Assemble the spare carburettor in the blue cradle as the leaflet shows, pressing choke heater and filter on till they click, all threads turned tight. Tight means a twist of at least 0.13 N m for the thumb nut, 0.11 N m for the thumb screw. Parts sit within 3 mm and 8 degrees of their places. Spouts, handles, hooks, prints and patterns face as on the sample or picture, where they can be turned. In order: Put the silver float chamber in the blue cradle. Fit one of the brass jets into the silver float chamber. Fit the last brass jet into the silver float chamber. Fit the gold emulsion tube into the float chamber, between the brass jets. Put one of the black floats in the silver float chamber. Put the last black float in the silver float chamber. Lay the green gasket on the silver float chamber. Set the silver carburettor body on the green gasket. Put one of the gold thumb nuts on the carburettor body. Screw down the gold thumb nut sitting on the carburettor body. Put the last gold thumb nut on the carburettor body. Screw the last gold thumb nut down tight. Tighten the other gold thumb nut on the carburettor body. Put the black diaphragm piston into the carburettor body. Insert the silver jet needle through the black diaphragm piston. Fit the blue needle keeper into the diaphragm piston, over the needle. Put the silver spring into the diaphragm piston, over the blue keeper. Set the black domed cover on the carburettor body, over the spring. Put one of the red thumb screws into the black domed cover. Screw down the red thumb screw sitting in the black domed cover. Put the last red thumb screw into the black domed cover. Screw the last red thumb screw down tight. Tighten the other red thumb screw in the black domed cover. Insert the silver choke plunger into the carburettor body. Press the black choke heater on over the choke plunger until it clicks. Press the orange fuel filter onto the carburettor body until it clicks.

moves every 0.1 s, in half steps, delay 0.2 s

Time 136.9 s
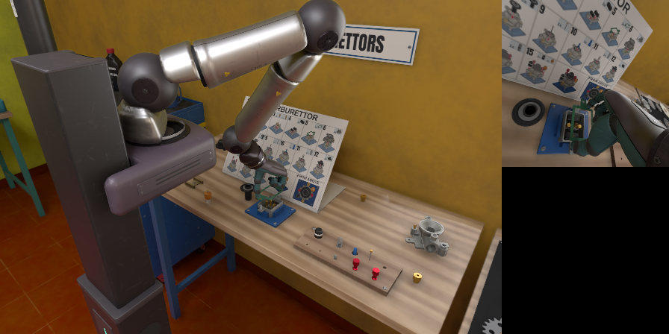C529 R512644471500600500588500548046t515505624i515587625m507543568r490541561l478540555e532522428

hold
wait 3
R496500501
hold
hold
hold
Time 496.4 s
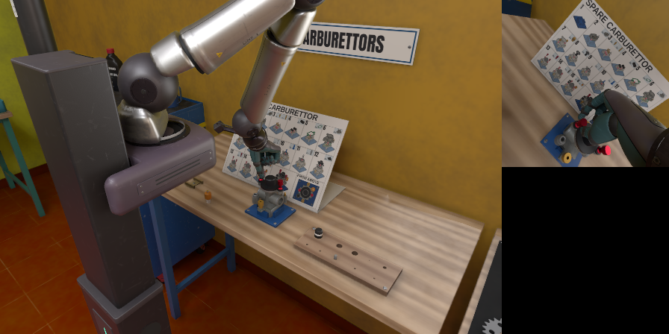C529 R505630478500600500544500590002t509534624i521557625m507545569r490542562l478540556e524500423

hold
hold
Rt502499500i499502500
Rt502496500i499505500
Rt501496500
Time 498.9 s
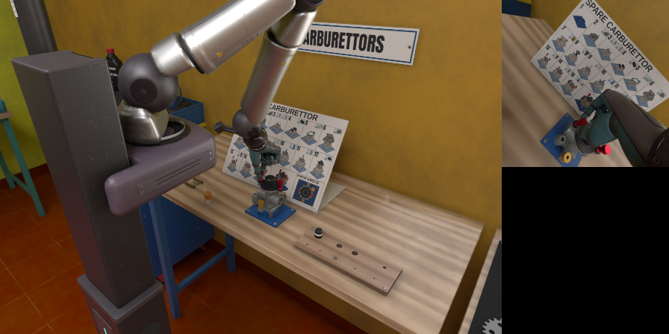C529 R505630478500600500544500590006t515531624i516560625m507545569r490542562l478540556e524500423

Rt493499500i507501500
Rt488503500i510497500
Rt488506500i510494500
Rt494507499i505493499
Rt503509499i499491498
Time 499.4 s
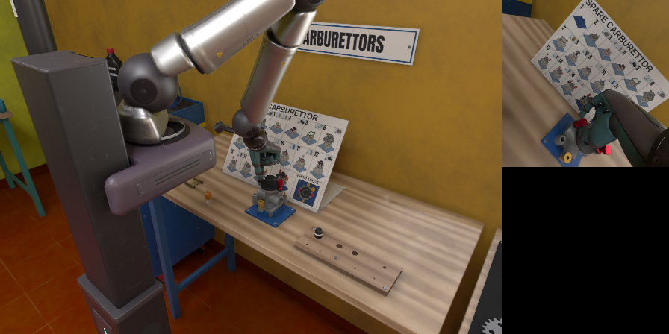C529 R505630478500600500544500590006t504531624i526560625m507545569r490542562l478540556e524500424

Rt508512498i495489497
Rt509511498i495489497
Rt509507499i495492497
Rt509506499
Rt510507498
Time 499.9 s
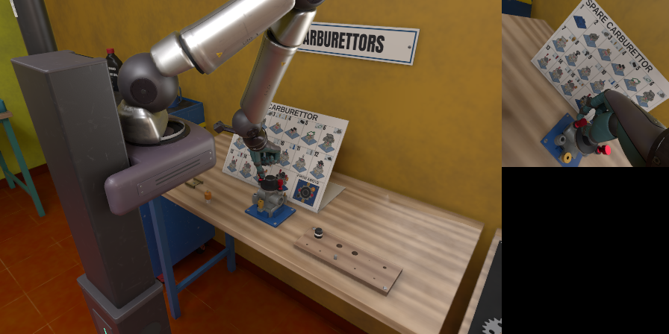C529 R505630478500600500544500590000t506538624i525554625m507545569r490542562l478540556e524500423

Rt510508497i496492496
Rt511509497i496491496
Rt510510496i496491495
Rt509511496i497490496
Rt508512496
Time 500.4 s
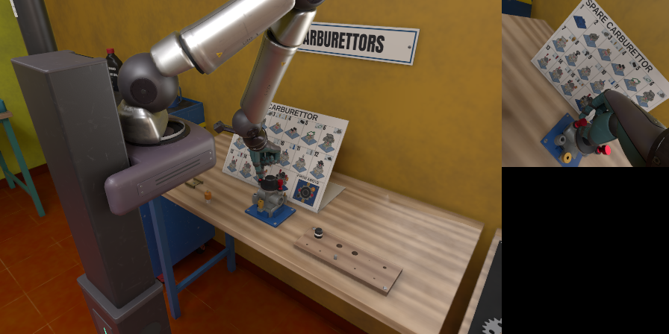C529 R505630478500600500544500590003t512533624i520557625m507545569r490542562l478540556e524500423

hold
Rt502498500i499502500
Rt501495500i499505500
Rt500496500
Rt495498500i505502500
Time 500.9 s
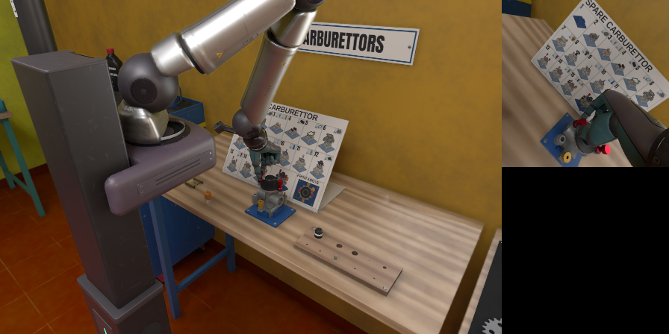C529 R505630478500600500544500590007t516531624i516560625m507545569r490542562l478540556e524500423

Rt489502500i509498500
Rt487505500i511495500
Rt492507499i508494499
Rt499508499i501493499
Rt506510498i496490497
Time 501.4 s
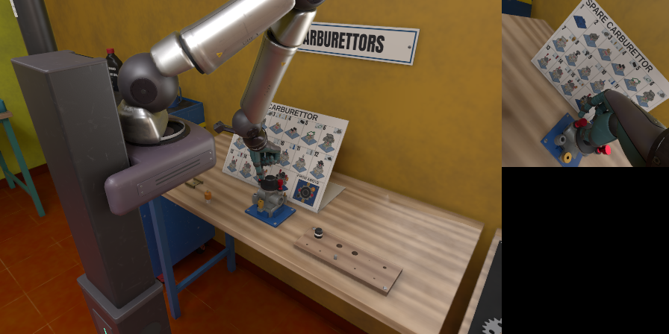C529 R505630478500600500544500590004t503533624i528558625m507545569r490542562l478540556e524500424

Rt509511498i494488496
Rt510506499i496492497
Ri496493497
Rt510507499
Rt510508498i496492497
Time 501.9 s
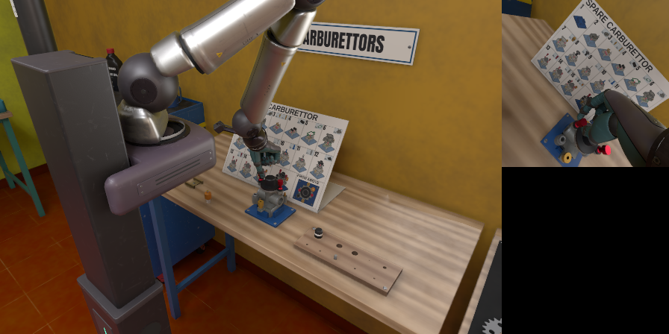C529 R505630478500600500544500590000t507537624i525555625m507545569r490542562l478540556e524500423

Rt510509497i496491496
Ri496491496
Rt509510496i496490496
Rt509511496
Rt508512496
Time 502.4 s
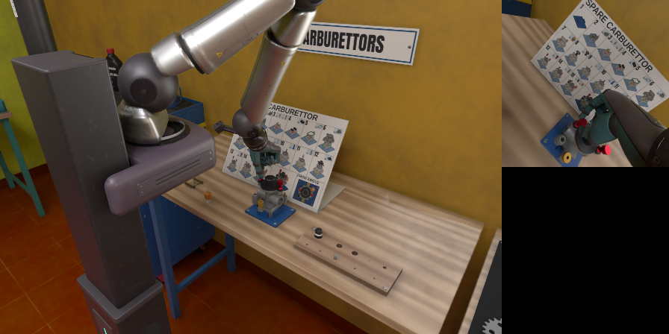C529 R505630478500600500544500590002t511534624i520557625m507545569r490542562l478540556e524500423

R498500498t503499500i498501500
Rt502496500i499504500
Rt501496500i499505500
Rt498497500i503503500
Rt491500500i507500500
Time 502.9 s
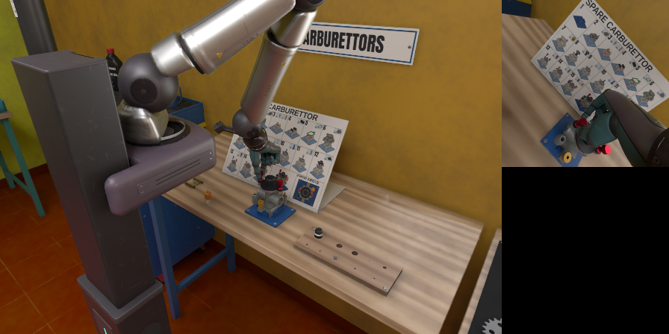C529 R505630478500600500544500590009t516530624i516561625m507545569r490542562l478540556e524500423

Rt488504500i511496500
Rt489506499i510494499
Rt496508499i504493499
Rt504510499i498491498
Rt508512499i494489497
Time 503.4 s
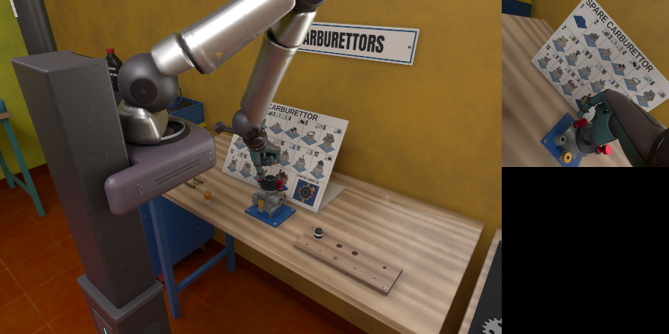C529 R505630478500600500544500590002t503534624i528557625m507545569r490542562l478540556e524500424

Rt510507499
hold
Rt510506499i496492497
Rt510507498i496492496
Rt510508497i495492496
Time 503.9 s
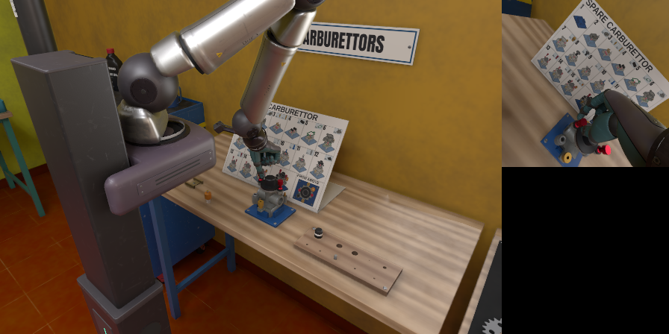C529 R505630478500600500544500590000t507536624i525555625m507545569r490542562l478540556e524500423

Rt510509496
Ri496490496
Rt509512496
hold
Rt503500500i498501500
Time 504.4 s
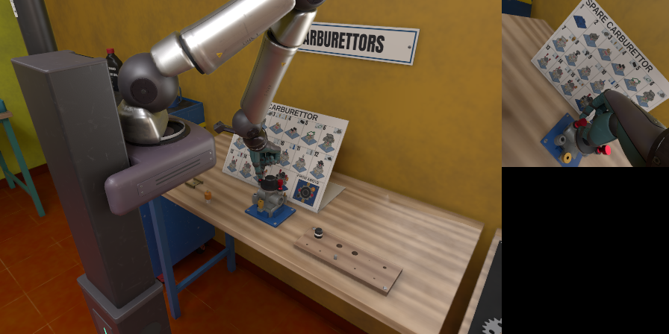C529 R505630478500600500544500590003t512533624i518557625m507545569r490542562l478540556e524500423

Rt502497500i498504500
Rt502496500i499505500
Rt500497499i501503499
Rt494499500i506501500
Rt489503500i510498500
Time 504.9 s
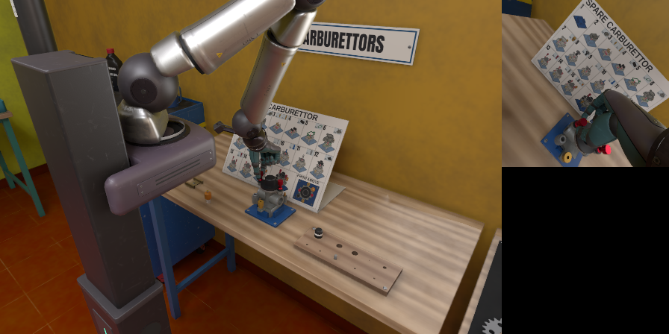C529 R505630478500600500544500590010t516529624i516562625m507545569r490542562l478540556e524500423

Rt488506500i511495500
Rt493507499i506494499
Rt501508499i500492498
Rt507510499i495489497
Rt509511499i494488497
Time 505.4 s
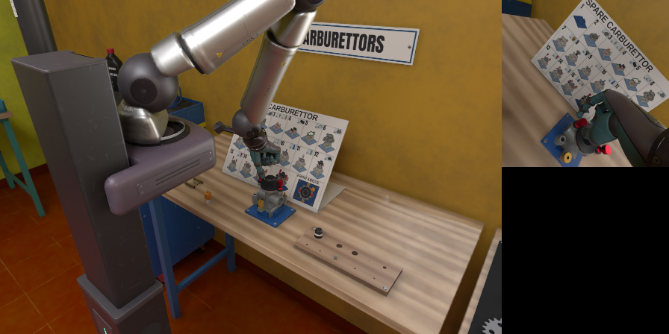C529 R505630478500600500544500590000t504536623i527556624m507545569r490542562l478540556e524500424

Rt509507499i495492498
Rt509506499
Rt510507498i496492496
Rt510508497
Rt510509497i496492496
